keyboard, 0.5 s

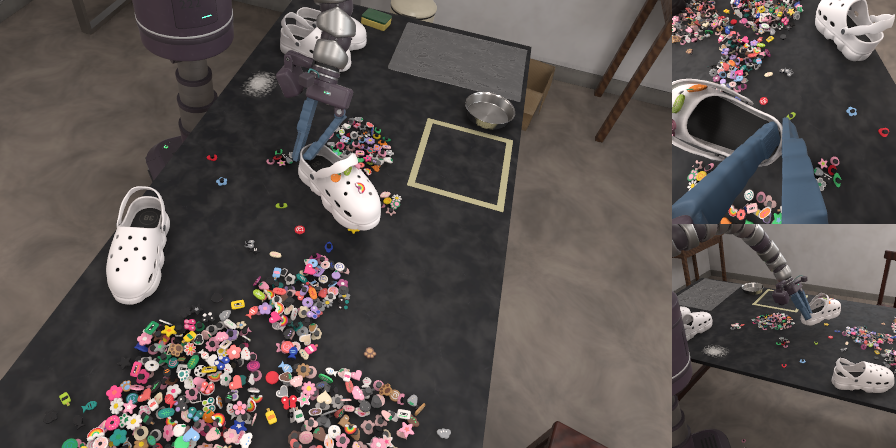R -12 854 897, -24 81 -53, -94 -5 34, 8. Camera 1733, 7 77 63, 100 -9 0

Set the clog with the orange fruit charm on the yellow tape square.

> d115 f2 w43 q19 x7
